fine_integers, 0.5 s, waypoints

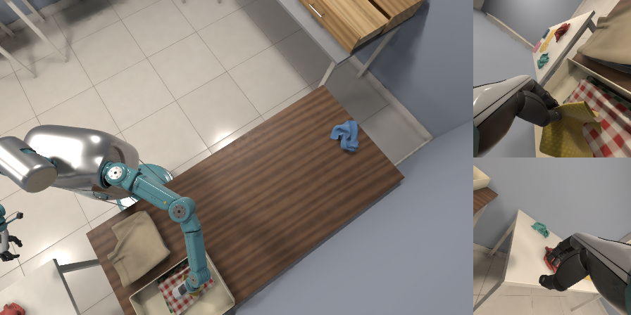R 438 -263 193, 33 8 -94, 92 20 34, 33, tips 15 23 124, 21 70 126, 4 71 125. L 516 544 165, 20 3 -98, -65 75 -11, 0, tips 14 -36 125, 22 -49 125, 4 -48 125. Base. Camera 246 754 1487, -29 -3 -96, -12 99 0
43797,-26318,19299,18145,22629,3976,3284,1494,2281,12423,2115,7038,12558,401,7092,12548,51579,54435,16477,-10372,27555,-656,0,1438,-3607,12461,2163,-4851,12508,432,-4830,12463,0,0,0

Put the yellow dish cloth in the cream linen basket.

43818,-26328,19285,18146,22631,3980,3339,1488,2237,12462,2118,7033,12560,403,7087,12552,58050,46871,10289,-10380,28228,2202,0,2058,-7548,10386,1732,-2280,11012,494,-3720,11810,-10,11,0
